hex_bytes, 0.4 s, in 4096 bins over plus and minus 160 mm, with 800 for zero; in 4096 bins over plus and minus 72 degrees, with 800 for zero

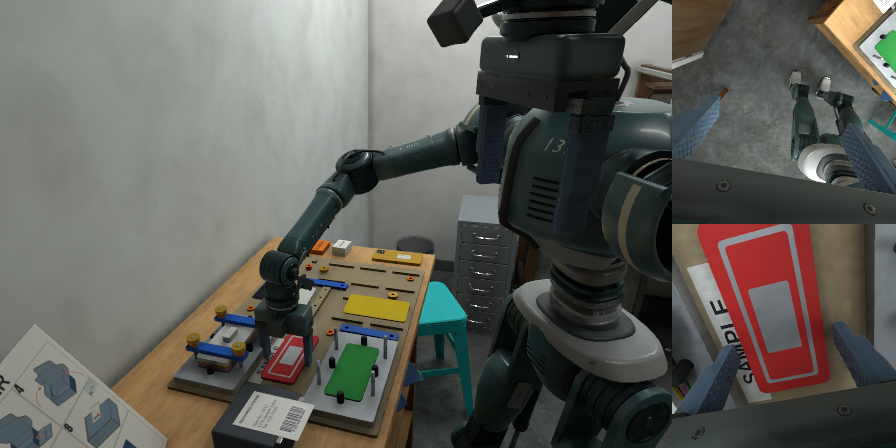R -122 618 766, 0 100 -1, 95 -1 -31, 85. L 155 124 360, 0 100 0, -18 0 98, 110. Base. Camera 649, -1 39 92, 100 3 0

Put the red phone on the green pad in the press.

7F87FD86D8078028005BB800800800800800800000800800800
